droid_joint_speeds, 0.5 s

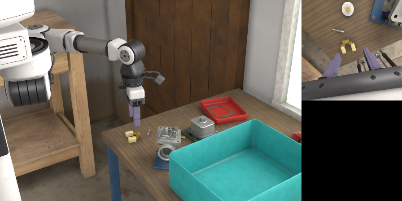R joints -74 89 88 138 88 91 -48, 559 29 88, -1 -1 -100, -28 -96 1, 57. Torso joints 624. Base. Camera 25 -997 758, 44 76 -47, 86 -52 -3

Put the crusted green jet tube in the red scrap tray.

[0.67, 0.20, -0.30, -0.24, -0.34, 0.11, 0.10, 0.88, -0.002, 0.000, 0.000, 0.000]
